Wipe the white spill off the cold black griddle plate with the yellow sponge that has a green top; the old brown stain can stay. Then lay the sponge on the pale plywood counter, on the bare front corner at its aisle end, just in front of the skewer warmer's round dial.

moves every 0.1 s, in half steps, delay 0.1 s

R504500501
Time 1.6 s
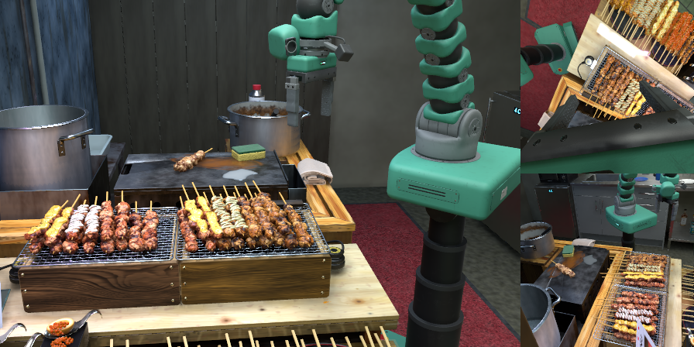C520 R525564509500600499436499423110e575481545

R502504513500496500500
R496510533500492500500
R491516558500486500500
R486522578500480500500
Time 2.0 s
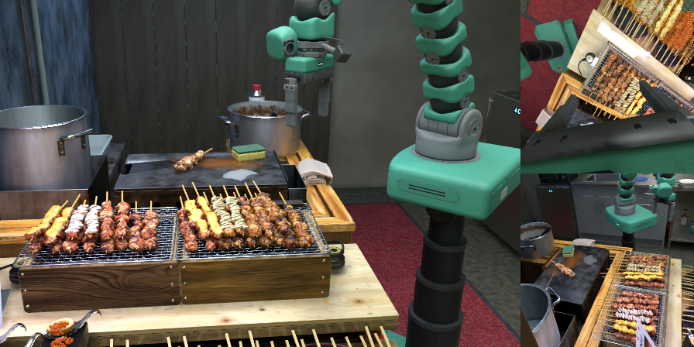C520 R524567518500600499443499418110e574480550

R482524591500478500500
R480528598500476500500
R481526601501476501500
R482526599501476501500
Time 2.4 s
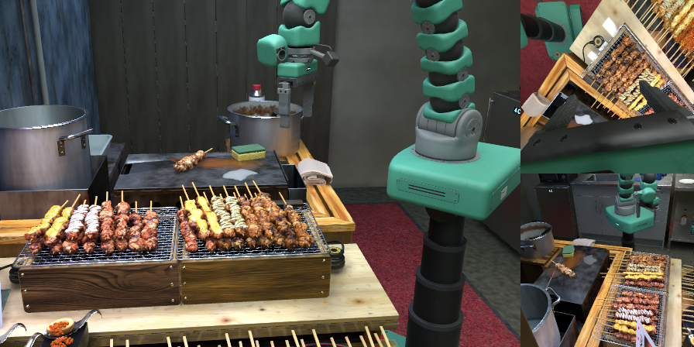C520 R519573540500600499458499409110e571480565

R480526598501476501500
R479526599501476501500
R481528601501476499500
R481528601501476499500e448530586
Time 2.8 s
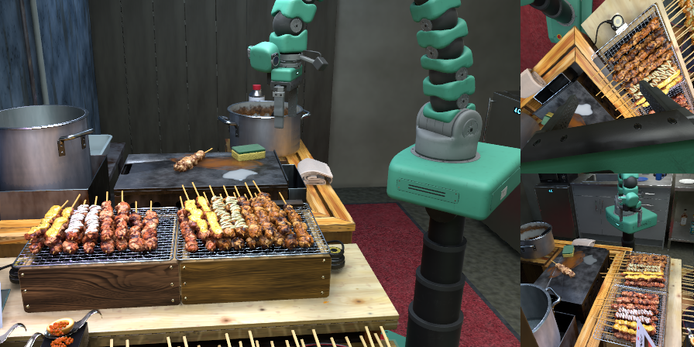C520 R515578559501600499473499404110e567481581

R479528599501476501500e451532586
R479528599501476501500
R481528601501476501500
R479528602501476501500
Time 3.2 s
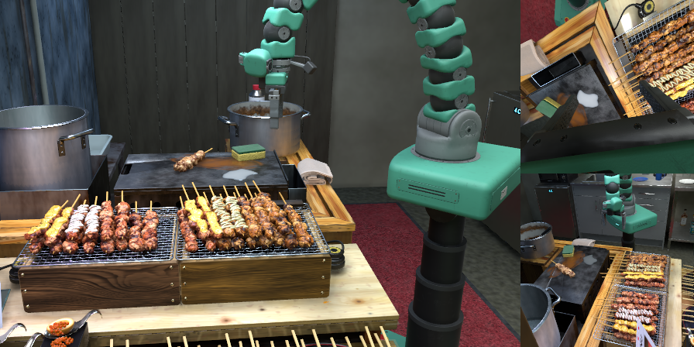C520 R510584581500600499491499400110e563485598

R479528602503476500500
R479528599503476500500
R478528601501476501500
R478526604501476501500
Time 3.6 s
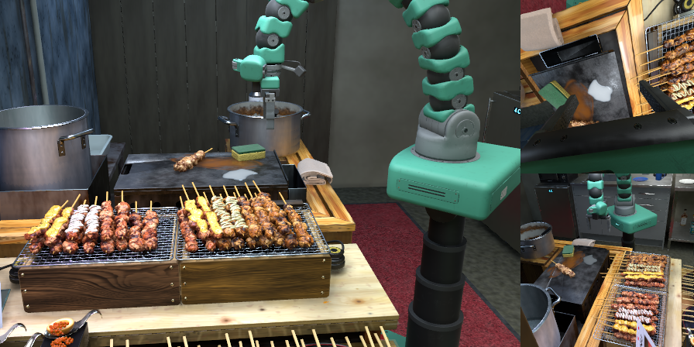C520 R504591606500600499512499401110e559491614

R478528601501476501500
R478528601501476501500
R479532599501478501500
R480538598501480501500
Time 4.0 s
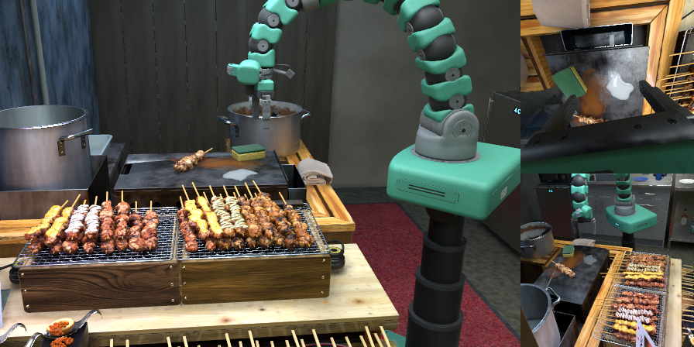C520 R500598627500600499529499404110e556498628

R479542597501484501500
R480544595503486500500
R486540581503488500500
R488532561501490501500
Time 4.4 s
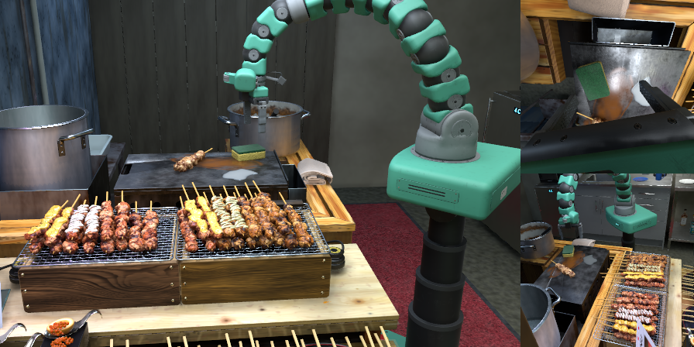C520 R495606646500600499539499408110e552507638

R494520538501494501500
R497510517
R501504504
R504502501
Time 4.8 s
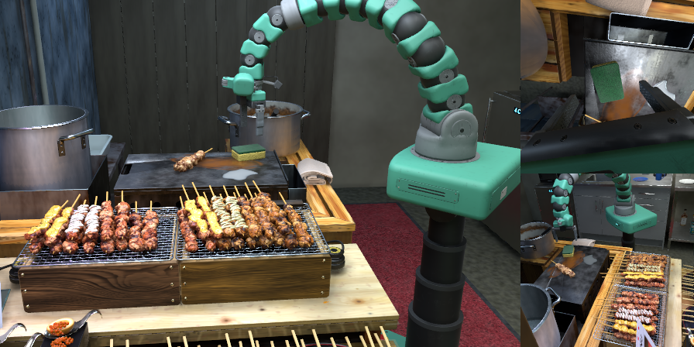C520 R494608650500600500541500409110e550510640

hold
R504502501500500500500
hold
hold
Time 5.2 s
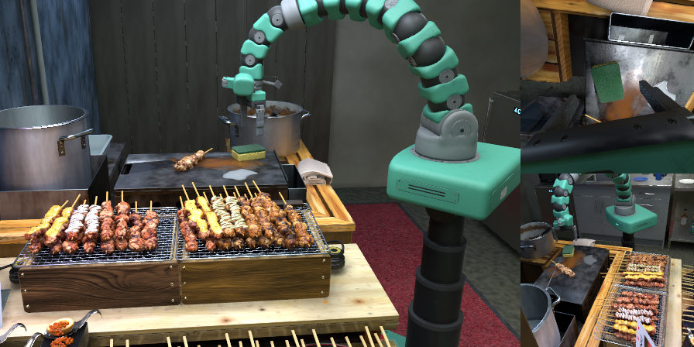C520 R494608650500600500541500409110e551510640

hold
hold
R507502501
R508504500
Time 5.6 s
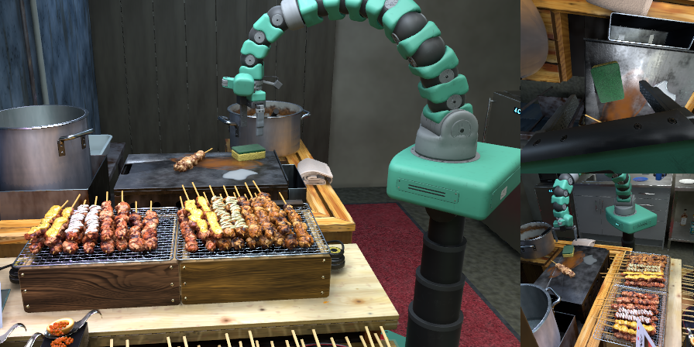C520 R495608650500600500541500409110e551510640

hold
hold
hold
R503520500500500500491
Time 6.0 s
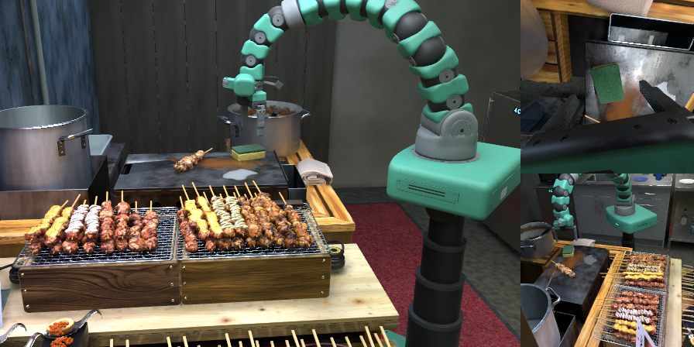C520 R495609650500600500541500409110e551510640

R500544497500500500480
R497564494e452568487
R498570493
R500560494
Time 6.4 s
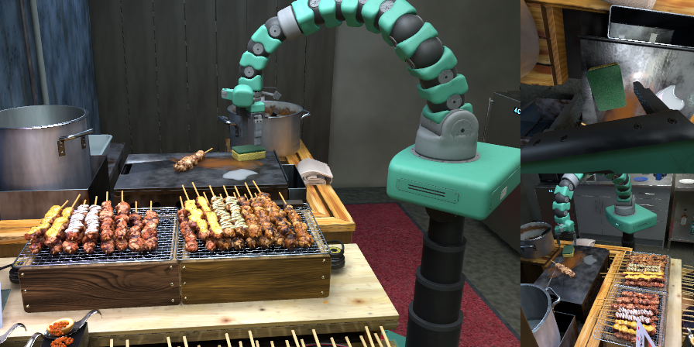C520 R494621649500600500541500409090e547518640

R500544497500500500490
R500524497
R504510499500500500471
R506504500
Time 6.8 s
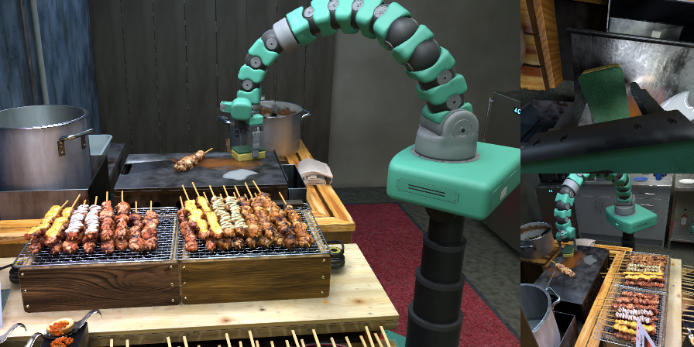C520 R493627649500600500541500409053e544522640

R506504500
hold
hold
R503486494
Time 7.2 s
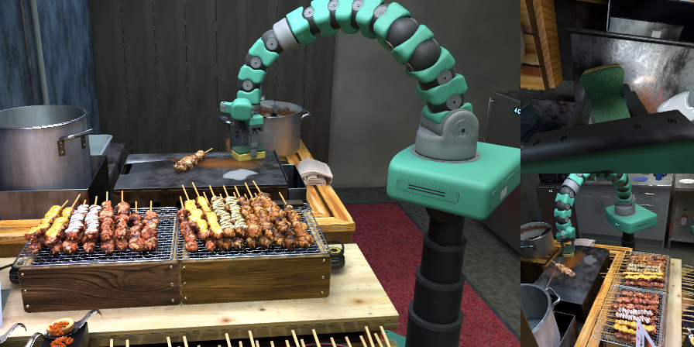C520 R493626648500600500541500409052e544522640

R498468484
R491464469
R485476458
R478494442500502500500
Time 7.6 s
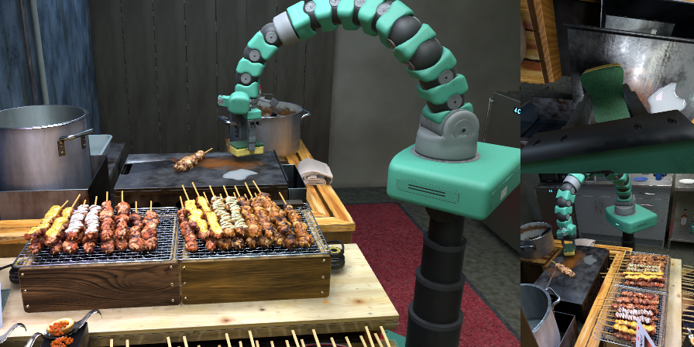C520 R490620642500600500542500409052e544518635

R473508435
R478514442
R487512462
R495504482
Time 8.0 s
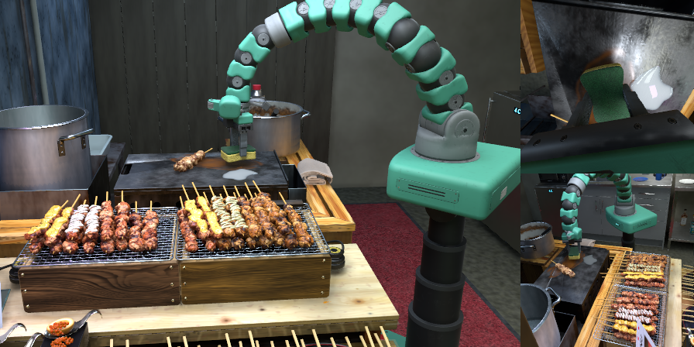C520 R484622631500600500541500409052e538519626

hold
hold
hold
R508516489
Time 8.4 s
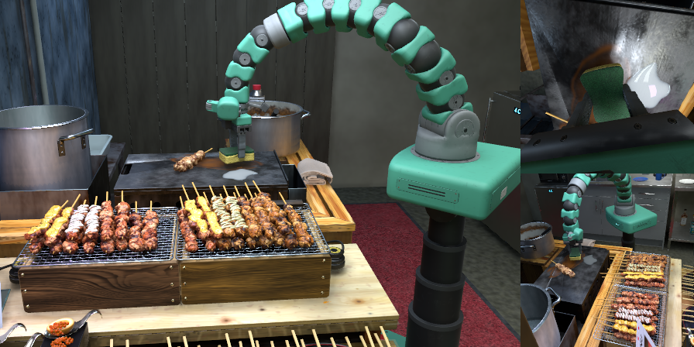C520 R484622630500600500541500409052e537519625

R512528476
R514530466
R519524460
R526516453
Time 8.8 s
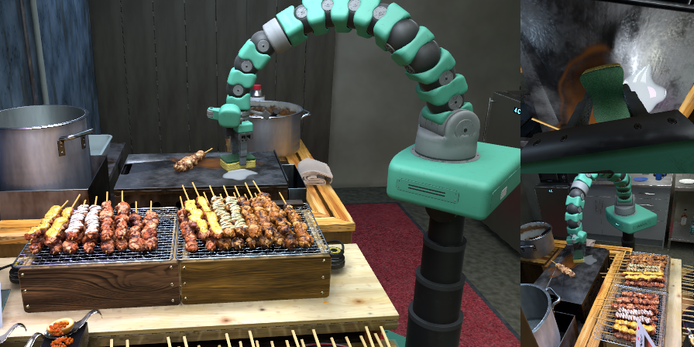C520 R487627622500600500541500409052e537520622

R529508447
R530504443
R532506441e490514473
R529504442
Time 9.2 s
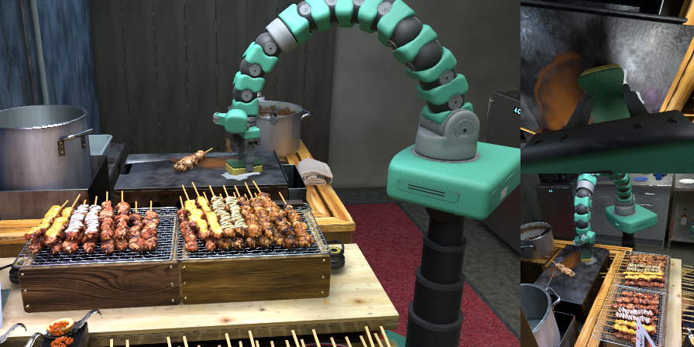C520 R492628612499600501541501409052e538518617

R523504442
R506504450
R485504461
R463504467
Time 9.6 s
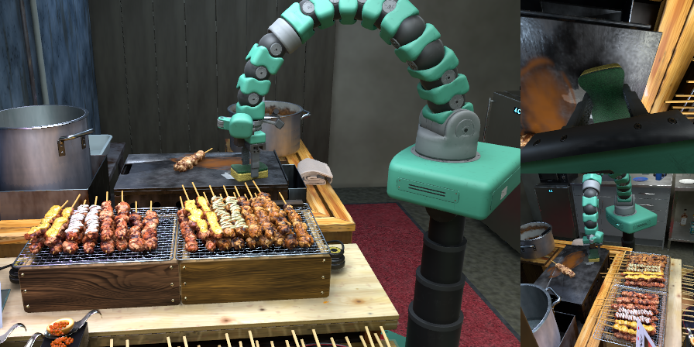C520 R492627602500600500541500409052e537517610

R453504474
R457504492
R466504515
R471504536
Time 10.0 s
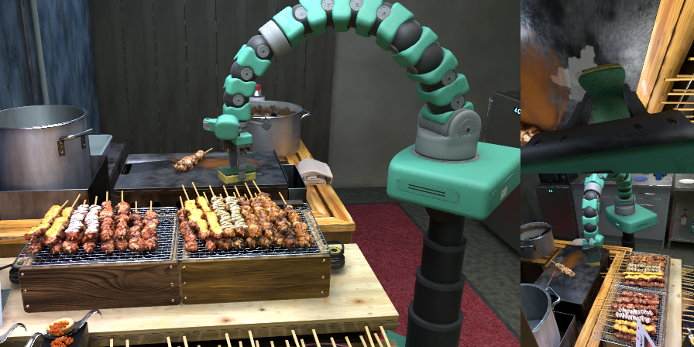C520 R483627601501600500541500409052e532521606

R474504550
R478504557
R477502558
R478488557e472542506
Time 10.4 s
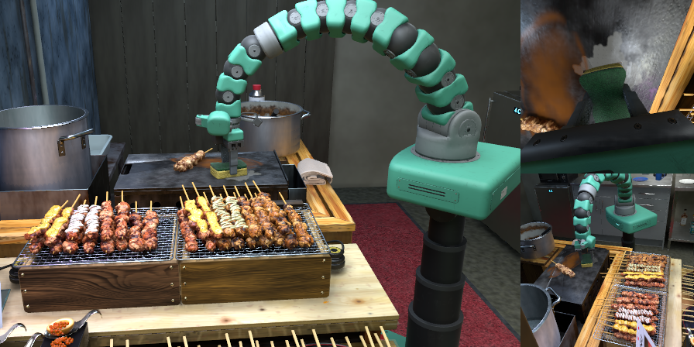C520 R477627612500600499541499409052e530524611

R481474551e476532502
R488468544e473522499
R489472534e469520495
R496484518
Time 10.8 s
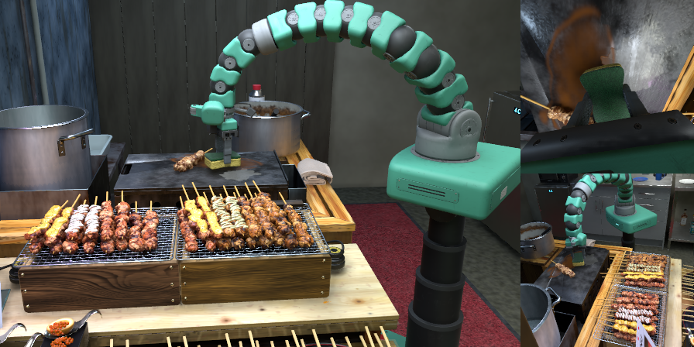C520 R473621621500600499541500409052e530523614

hold
hold
R507502504
hold
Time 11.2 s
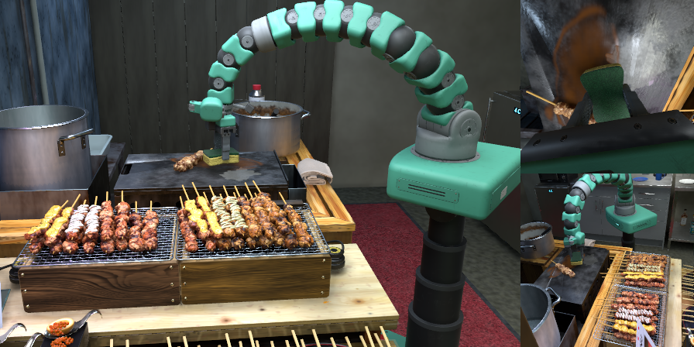C520 R473621621500600500541500409052e530523614

hold
R507502504
R507500507
hold
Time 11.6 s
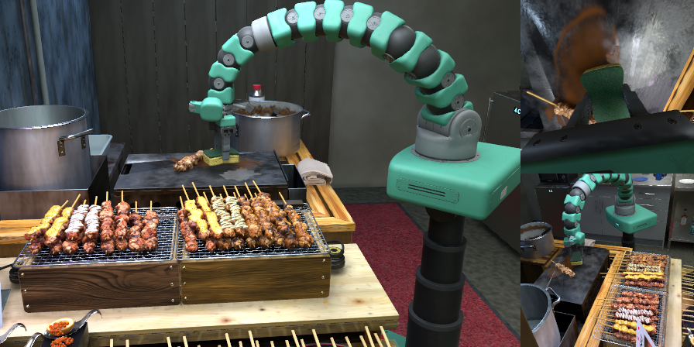C520 R473621622500600500541500409052e530523614

hold
hold
R520490488500496500500
R533478471500492500500
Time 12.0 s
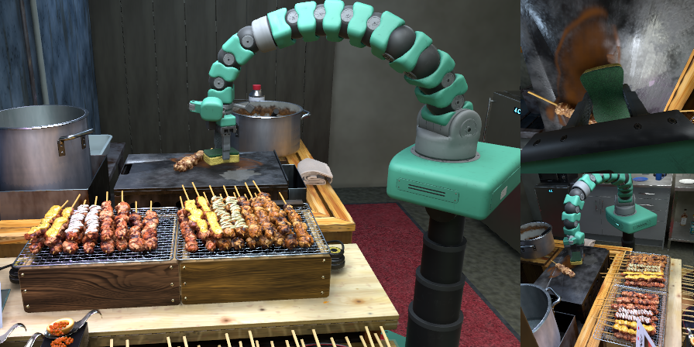C520 R474620621500600500543500410052e531522614

R549464455500490500500
R560458441500486497500
R568460432500482497500
R572468425499478499500
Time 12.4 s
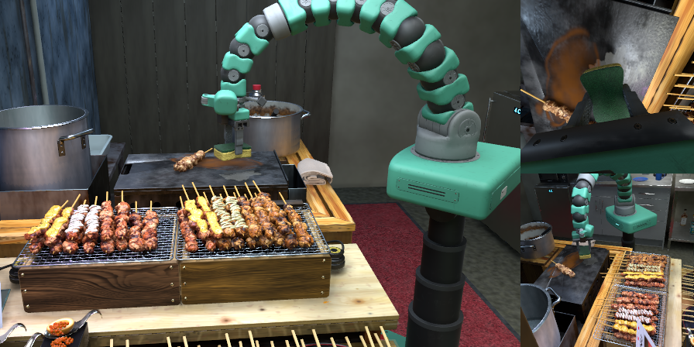C520 R487611606500600501554501416052e540510612

R572480422499478499500
R574490418499476499500
R572496414499474499500e515496467
R575498417499474499500
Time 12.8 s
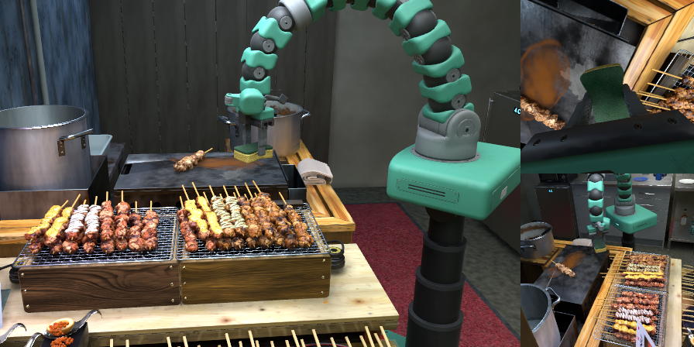C520 R501609591499600501567501426052e549502605

R575500414499476499500
R571498415497476500500
R575498414497474497500
R573500412497474497500
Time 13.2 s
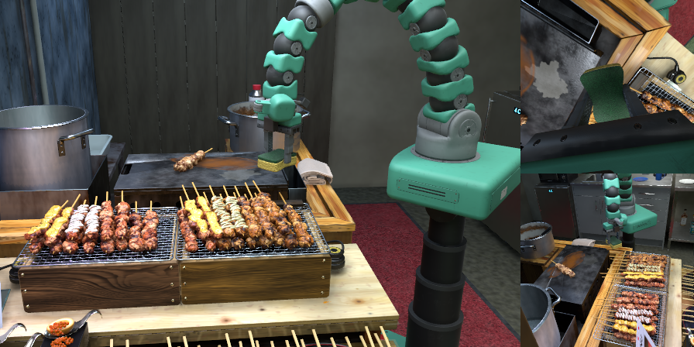C520 R516609574500600501579501439052e556498594

R573500412497474500500
R573498412497474500500
R573498412499474499500
R573500412499474499500
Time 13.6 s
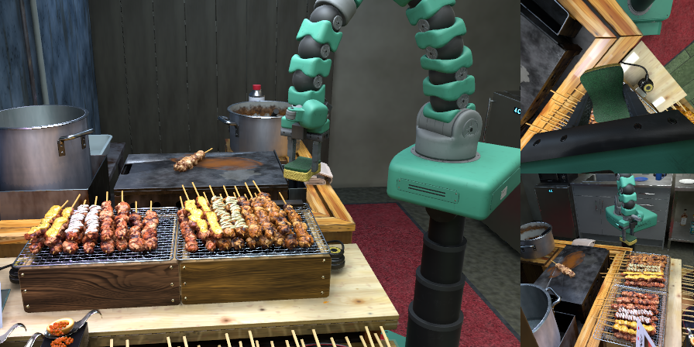C520 R534609554500600501590501457052e564495580

R573500412497474500500
R573502412497474500500e508508457
R572510408499474499500
R566520408499472499500
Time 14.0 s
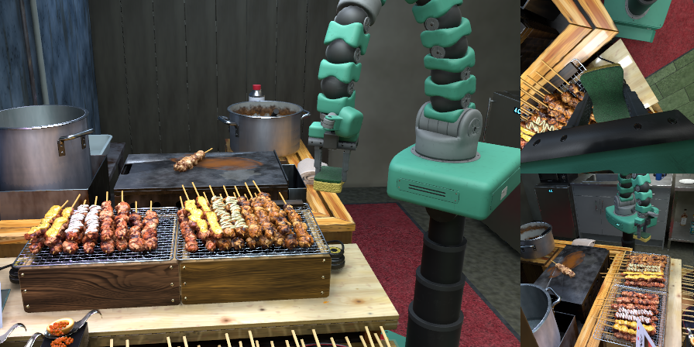C520 R548610535499600501597501475052e571495566

R558534408499472499500
R548548410497474497500
R534564410497478497500
R524570415497480500500
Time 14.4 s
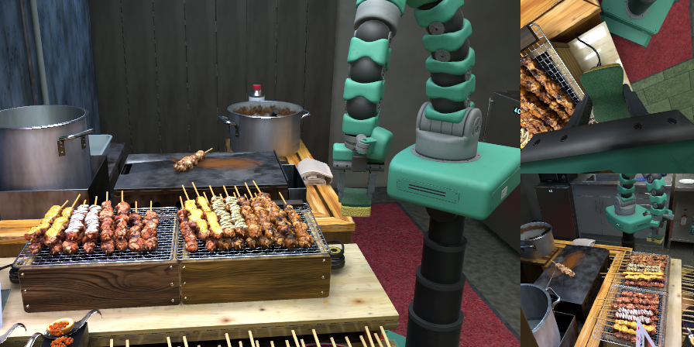C520 R557621517500600501600500493052e573502547

R517574419497480500500
R514572425497480500500
R513564438497482500500
R510546452497488500500
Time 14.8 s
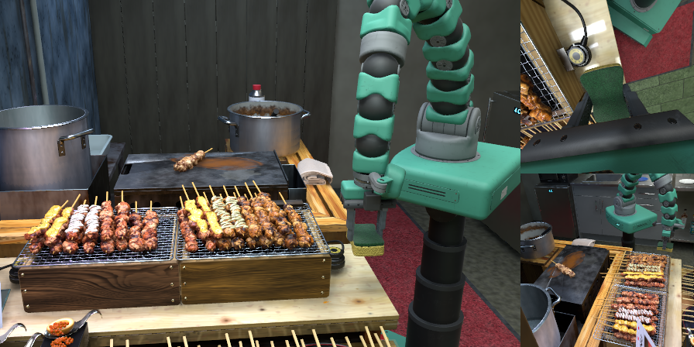C520 R559635503501600501600499507052e572515529

R507526470496494501500
R503510483
R504502496499498501500
hold
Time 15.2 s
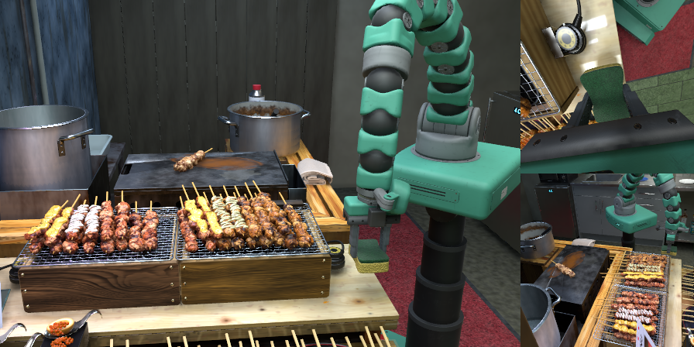C520 R559637500500600500600500509052e572518526

hold
hold
hold
hold
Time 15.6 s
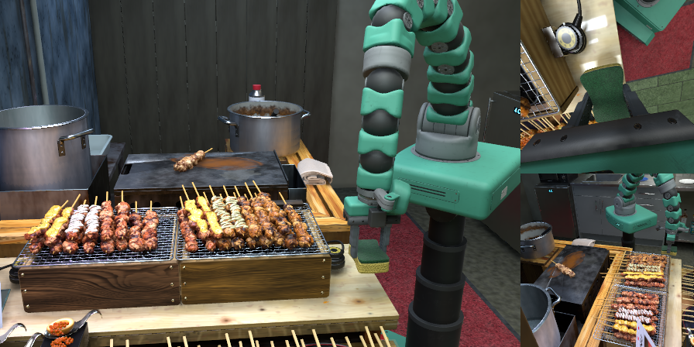C520 R559637500500600500600500509052e572518526

R500502497
R499500496
R501500496
hold
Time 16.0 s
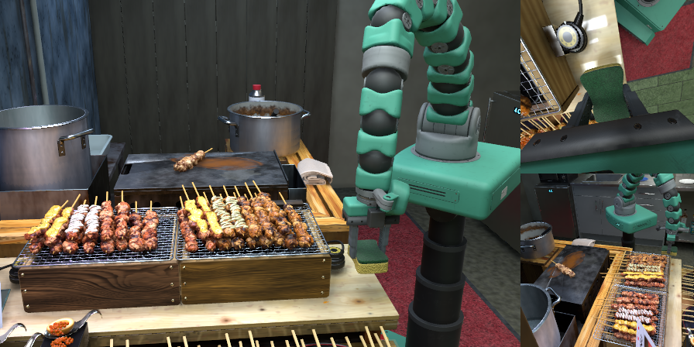C520 R559637499500600500600500509052e572518525

hold
hold
R504518496
R507536490
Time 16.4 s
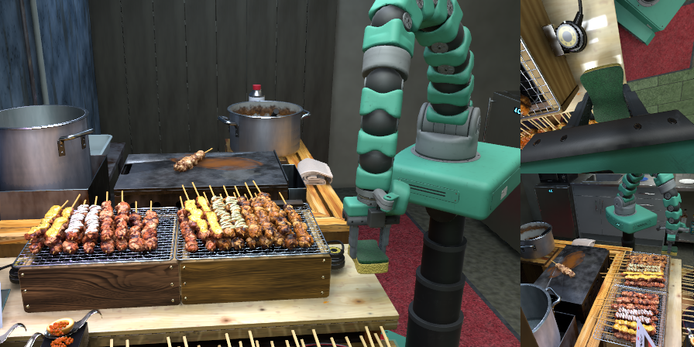C520 R559638499500600500600500509052e572520525

R507554484
R508562486
R505558489
R504546493
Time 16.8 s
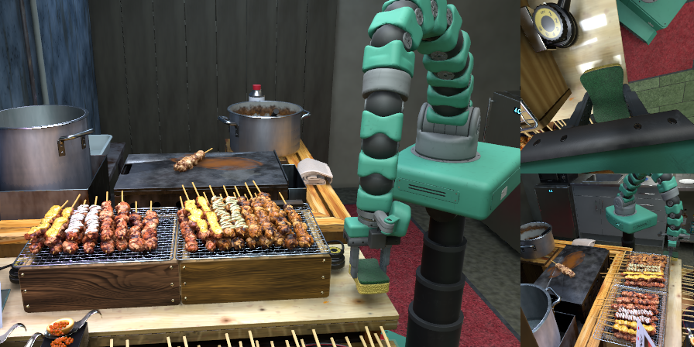C520 R560652496500600501600500509052e571530518

R503538497
R503528500
R503516500
hold
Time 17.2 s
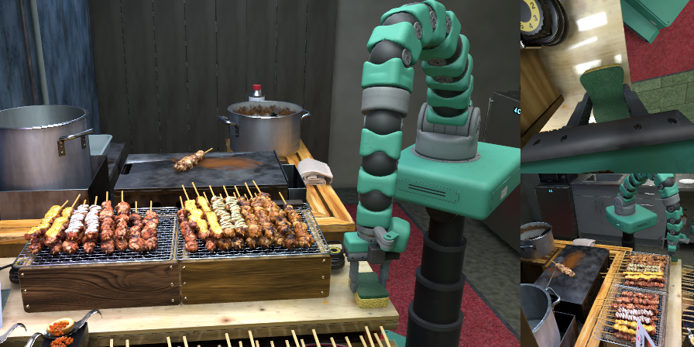C520 R560657496500600500600500509052e570535515

hold
R501502499500500500533
hold
hold
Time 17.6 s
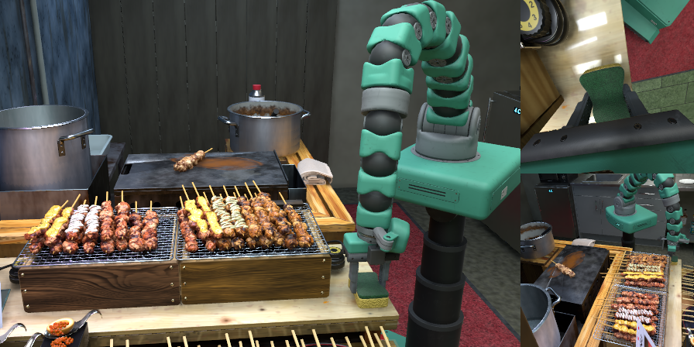C520 R560657496500600500600500509082e570535515

hold
hold
hold
R504492501
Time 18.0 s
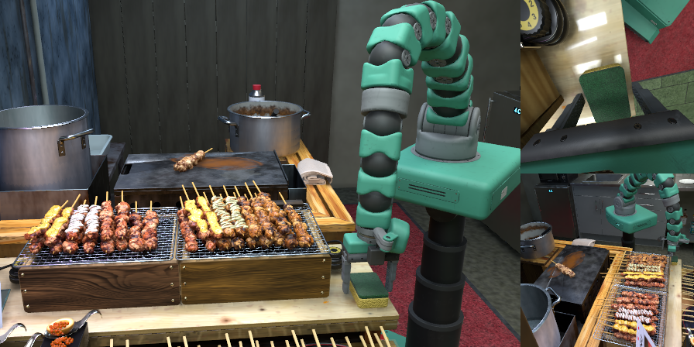C520 R560657496500600500600500509085e570535515

R504474501
R506452503500500500506
R507432507
R514420514500500500514
